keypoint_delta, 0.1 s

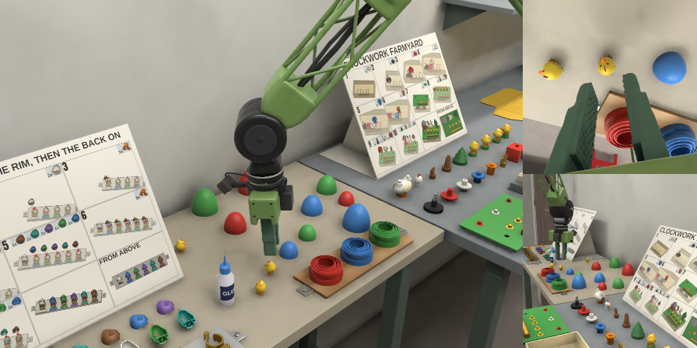R 28 645 925, 9 100 -1, 14 0 99, 26. Base. Camera 699, 1 47 88, 100 -1 0

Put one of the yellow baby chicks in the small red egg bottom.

R509502497484502503479502504 B500500500
